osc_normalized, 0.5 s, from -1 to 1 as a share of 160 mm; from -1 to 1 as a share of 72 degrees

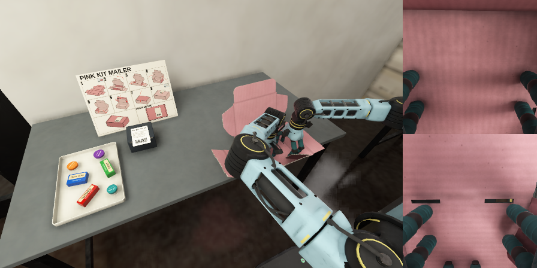R 502 -93 26, 0 0 -100, -100 0 0, 75, tips 19 -46 131, 19 45 131, -19 44 131, -19 -46 131. L 513 39 15, 0 0 -100, -1 100 0, 103, tips 19 59 131, 19 -60 131, -19 -59 131, -19 59 131. Base. Camera 105 499 701, 65 -27 -70, -39 -92 0

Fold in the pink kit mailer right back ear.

[0.155, -0.659, -0.001, 0.082, 0.001, 0.001, -0.35, 0.000, 0.000, 0.000, 0.000, 0.000, 0.000, 0.000, -0.003, -0.006, 0.000, 0.000, 0.000, -0.001, -0.002, 0.001, 0.000, 0.000, 0.000, -0.57, 0.000, 0.000, 0.000, 0.000, 0.000, 0.000, 0.000, 0.000, 0.000, 0.000, 0.000, 0.000, 0.000, 0.000, 0.000]
